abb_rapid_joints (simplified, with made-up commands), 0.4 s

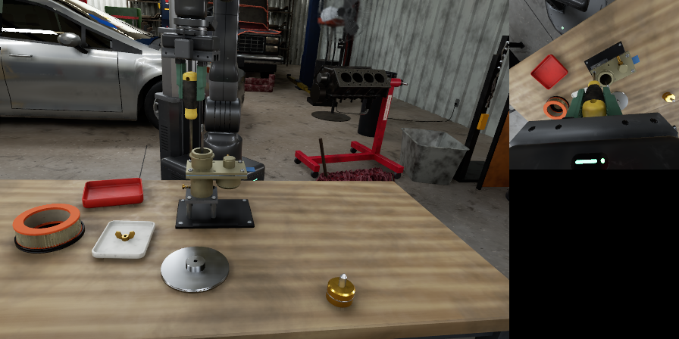R joints 47 11 81 0 88 -161, 278 -332 287, 0 0 -100, 91 41 0, 32. Torso joints 385. Base. Camera 863 -846 439, -56 73 -39, 77 63 7
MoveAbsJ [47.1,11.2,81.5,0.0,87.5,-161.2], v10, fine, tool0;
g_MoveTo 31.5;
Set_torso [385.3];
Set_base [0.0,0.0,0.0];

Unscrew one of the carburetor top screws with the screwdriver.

MoveAbsJ [46.9,11.0,80.8,-0.1,88.2,-132.8], v20, fine, tool0;
g_MoveTo 21.8;
Set_base [0.1,0.1,0.0];
